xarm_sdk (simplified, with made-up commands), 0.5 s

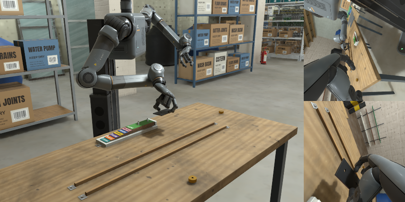R 315 -346 102, -21 -49 -85, 86 -50 8, 26, tips 17 17 108, 27 76 109, 6 45 64, -14 43 57. L 384 301 218, 47 -26 -84, 35 93 -9, 36, tips 17 -10 113, 27 -82 114, 6 -44 74, -13 -40 66. Base. Camera 531 -1569 525, -21 94 -28, 98 21 -2
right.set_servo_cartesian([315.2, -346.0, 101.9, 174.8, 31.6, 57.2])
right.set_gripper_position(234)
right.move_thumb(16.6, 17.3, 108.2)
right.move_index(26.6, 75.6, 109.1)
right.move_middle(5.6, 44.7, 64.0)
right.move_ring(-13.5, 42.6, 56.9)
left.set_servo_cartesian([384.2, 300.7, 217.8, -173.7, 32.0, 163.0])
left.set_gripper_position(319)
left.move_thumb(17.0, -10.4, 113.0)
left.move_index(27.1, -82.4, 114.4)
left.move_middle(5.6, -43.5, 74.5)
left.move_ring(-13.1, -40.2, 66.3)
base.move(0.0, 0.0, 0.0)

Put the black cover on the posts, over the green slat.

right.set_servo_cartesian([216.3, -397.6, 96.0, 175.0, 32.0, 49.1])
right.set_gripper_position(99)
right.move_thumb(19.3, 31.0, 104.2)
right.move_index(25.6, 61.5, 104.0)
right.move_middle(5.6, 44.8, 64.2)
right.move_ring(-13.3, 41.8, 57.5)
left.set_servo_cartesian([384.3, 300.9, 217.8, -173.7, 32.0, 163.0])
left.set_gripper_position(325)
left.move_thumb(17.1, -10.3, 113.0)
left.move_index(26.8, -82.4, 114.4)
left.move_middle(5.6, -43.5, 74.6)
left.move_ring(-13.4, -40.7, 66.1)
